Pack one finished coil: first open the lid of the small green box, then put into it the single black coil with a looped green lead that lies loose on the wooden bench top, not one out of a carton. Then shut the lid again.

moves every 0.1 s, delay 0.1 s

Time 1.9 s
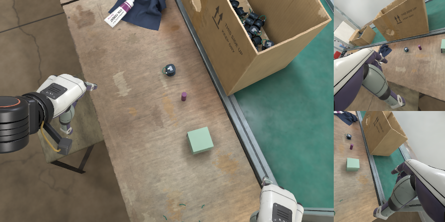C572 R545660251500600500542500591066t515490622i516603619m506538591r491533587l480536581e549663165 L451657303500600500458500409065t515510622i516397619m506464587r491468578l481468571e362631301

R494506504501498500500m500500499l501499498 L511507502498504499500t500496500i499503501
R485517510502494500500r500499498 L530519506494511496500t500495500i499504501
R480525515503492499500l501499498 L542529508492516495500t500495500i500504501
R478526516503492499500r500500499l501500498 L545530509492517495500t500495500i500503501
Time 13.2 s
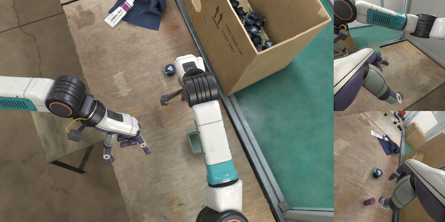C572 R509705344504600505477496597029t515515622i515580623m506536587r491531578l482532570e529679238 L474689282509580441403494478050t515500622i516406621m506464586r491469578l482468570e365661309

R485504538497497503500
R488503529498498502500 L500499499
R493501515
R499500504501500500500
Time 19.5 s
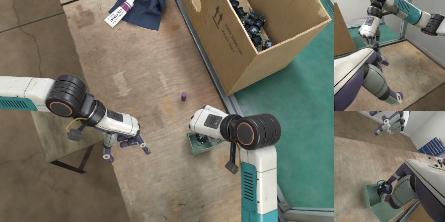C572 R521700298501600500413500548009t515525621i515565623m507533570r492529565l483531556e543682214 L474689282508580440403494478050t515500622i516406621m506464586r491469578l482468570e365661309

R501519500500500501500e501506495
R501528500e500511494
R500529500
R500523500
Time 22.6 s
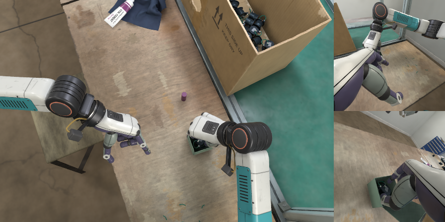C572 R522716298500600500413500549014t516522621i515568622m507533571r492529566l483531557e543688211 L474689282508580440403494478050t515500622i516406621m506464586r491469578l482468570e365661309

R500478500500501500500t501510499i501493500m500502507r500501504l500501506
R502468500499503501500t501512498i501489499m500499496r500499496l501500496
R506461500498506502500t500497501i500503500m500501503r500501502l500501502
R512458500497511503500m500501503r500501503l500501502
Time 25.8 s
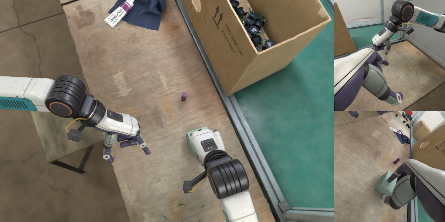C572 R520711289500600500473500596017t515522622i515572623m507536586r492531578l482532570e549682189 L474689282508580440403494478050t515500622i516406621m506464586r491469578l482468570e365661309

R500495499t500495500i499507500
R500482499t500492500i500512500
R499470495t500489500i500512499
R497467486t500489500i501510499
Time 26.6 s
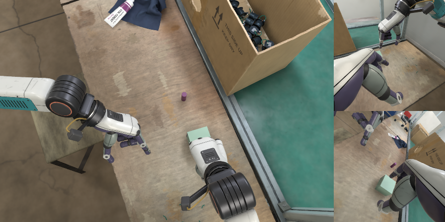C572 R518693278500600500473500596042t515506622i515590622m507536586r492531578l482532570e550676185 L474689282508580440403494478050t515500622i516406621m506464586r491469578l482468570e365661309

R495480474
R497490488
R499498498
hold
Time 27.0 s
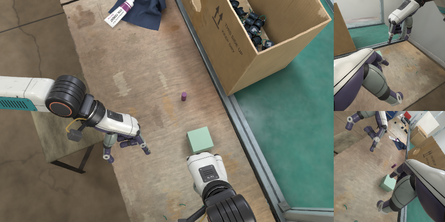C572 R516686269500600500473500596043t515505622i515590622m507536586r492531578l482532570e550672177 L474689282508580440403494478050t515500622i516406621m506464586r491469578l482468570e365661309

hold
hold
hold
hold
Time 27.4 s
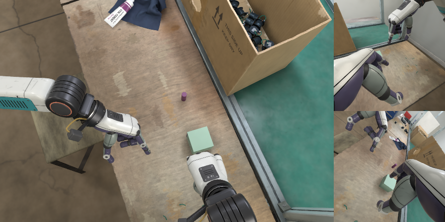C572 R516686269500600499473501596043t515505622i515590622m507536586r492531578l482532570e550672177 L474689282508580440403494478050t515500622i516406621m506464586r491469578l482468570e365661309

hold
hold
hold
hold
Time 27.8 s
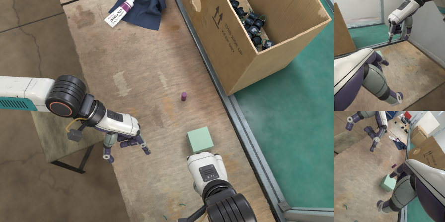C572 R516686269500600499473501596043t515505622i515590622m507536586r492531578l482532570e550672177 L474689282508580440403494478050t515500622i516406621m506464586r491469578l482468570e365661309

done
